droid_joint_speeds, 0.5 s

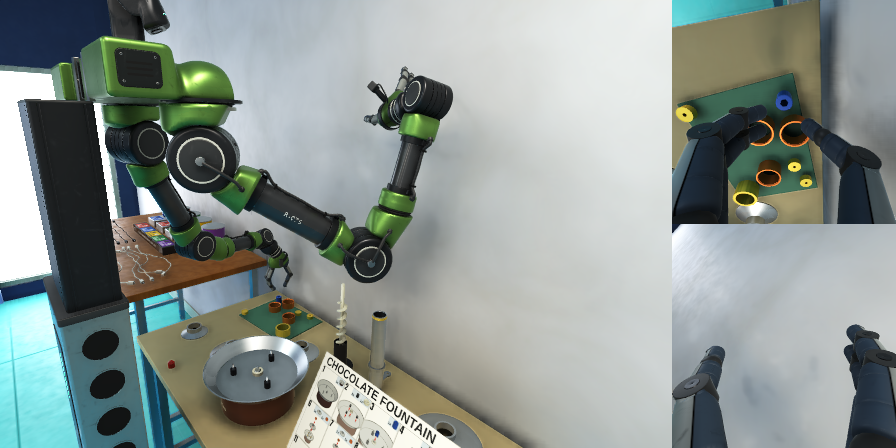R joints 32 51 116 102 -108 25, 567 -243 860, 62 73 29, 33 -58 75, 126, tips 0 -75 146, 12 74 147, -12 74 147. L joints 19 20 64 27 -52 135, 622 369 93, 0 0 -100, 97 -25 0, 36, tips 0 27 145, 12 -26 147, -12 -26 147. Torso joints 709. Base. Camera -207 -907 810, 65 71 -28, 74 -67 2

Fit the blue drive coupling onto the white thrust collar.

[0.00, 0.00, 0.00, 0.00, 0.00, 0.00, 0.00, 0.000, 0.000, 0.000, 0.000, 0.000, 0.000, 0.000, 0.000, 0.000, 0.00, 0.03, -0.10, 0.03, 0.06, -0.03, 0.71, 0.000, 0.000, 0.000, 0.000, 0.000, 0.000, 0.000, 0.000, 0.000, 0.000, 0.000, 0.000, 0.000]
